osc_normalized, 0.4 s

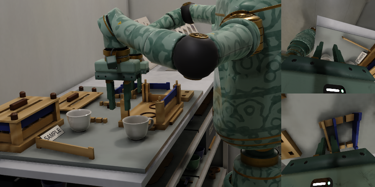R 479 -351 44, 0 0 -100, 98 -17 0, 18. L 402 336 180, 0 0 -100, 99 -17 0, 32. Base. Camera 165 1401 500, 16 -95 -26, -99 -15 -5

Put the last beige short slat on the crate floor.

[-0.001, 0.003, -0.038, -0.001, 0.004, 0.000, 1.00, 0.000, 0.000, 0.000, 0.000, 0.000, 0.000, 0.42, 0.000, 0.000, 0.000]
